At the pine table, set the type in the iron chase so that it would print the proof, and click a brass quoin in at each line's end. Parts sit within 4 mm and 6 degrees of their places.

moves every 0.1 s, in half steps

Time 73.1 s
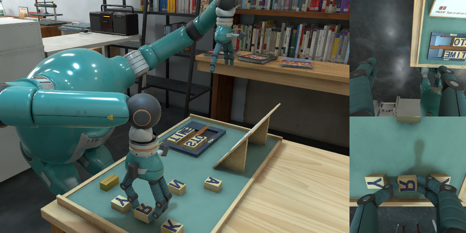C523 R485613389500600500586500449035t500473645i512525646m488525646e410555393 L545567541500600499445499416126t500575645i512426647m488426647e522543602

R502454505
R509464524
R521480547500502500500
R534492576
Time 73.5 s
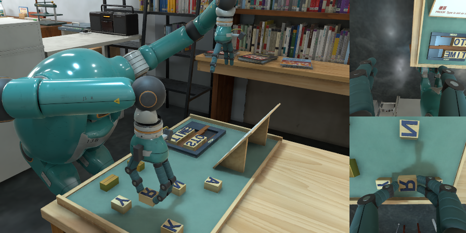C523 R488606397500600499585500448035t500473645i512525646m488525646e412552394 L545567541500600500445500416126t500575645i512426647m488426647e522543602

R542498602e548484519
R549500616500502500500e558482526
R549498620e565484531
R551500621e570492535
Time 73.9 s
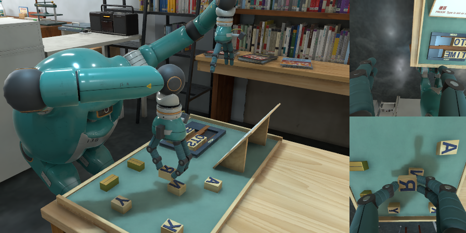C523 R498606422500600499585500447035t500473645i512525646m488525646e424549399 L545567541500600500445500416126t500575645i512426647m488426647e522543602

R552500619501502498500e574490544
R550500619e576490551
R549498620500502500500e576488560
R551500621
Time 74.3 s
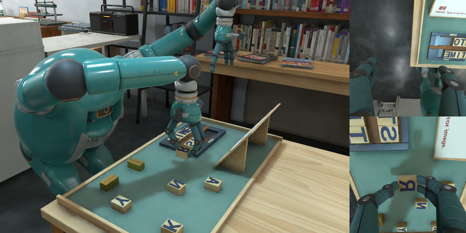C523 R509606449499600499584500446035t500473645i512525646m488525646e441547411 L545566541500600500445500416126t500575645i512426647m488426647e522543602

R551500621501502498500
R550500619501504498500
R549502616e562498587
R545506610e558500591
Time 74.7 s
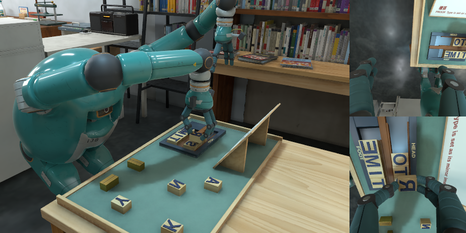C523 R520606475500600500583500445035t500473645i512525646m488525646e457547429 L545567541500600500445500416126t500575645i512426647m488426647e522543602

R540508597e549508586
R532508576501502498500e533508567
R522506554
R513504530
